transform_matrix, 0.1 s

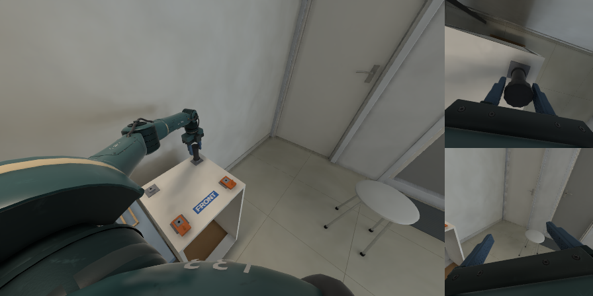R 245 -425 1066, 96 24 -12, 26 -89 38, 110. L 550 516 806, 1 -2 -100, 99 -11 1, 53. Base. Head 33 39. Camera 101 47 1333, 65 42 -63, 54 -84 0
right matrix: 0.014 0.264 0.964 0.245 0.393 -0.888 0.237 -0.425 0.919 0.376 -0.116 1.066; gripper: 0.110
left matrix: 0.107 0.994 0.010 0.550 0.994 -0.107 -0.016 0.516 -0.015 0.012 -1.000 0.806; gripper: 0.053
base: 0.000 0.000 0.000
head: 0.576 0.682

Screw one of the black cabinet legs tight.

left matrix: -0.364 0.931 0.011 0.550 0.931 0.365 -0.016 0.516 -0.019 0.004 -1.000 0.806
